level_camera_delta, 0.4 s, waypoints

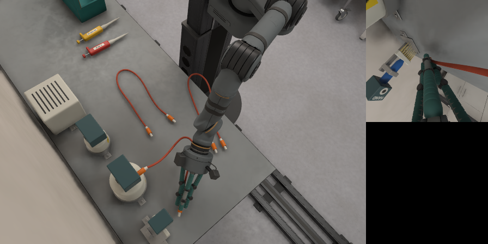R 57 1020 165, -25 61 -76, 13 79 59, 17. Base. Camera 1064, 5 91 42, 100 -6 0

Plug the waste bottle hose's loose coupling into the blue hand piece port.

R519408509485552507483
